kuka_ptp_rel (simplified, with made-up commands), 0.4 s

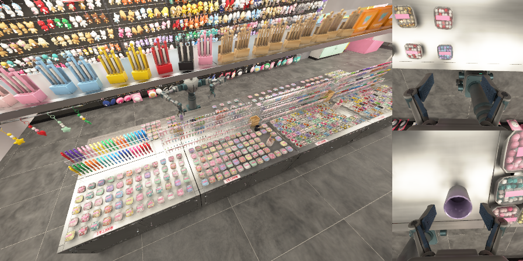R joints 126 64 -122 109 93 -73 43, 500 -348 72, -1 0 -100, -1 -100 0, 90. L joints 129 56 -97 122 106 -93 65, 448 226 231, 0 0 -100, 0 -100 0, 96. Torso joints 136. Base. Camera 2189 -589 1488, -66 18 -73, 33 94 -6

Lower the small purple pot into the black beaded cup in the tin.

R: PTP_REL {A1 -0.01, A2 -0.04, A3 0.03, A4 -0.04, A5 0.14, A6 -0.11, A7 -0.06}
R: GRIP(50.0)
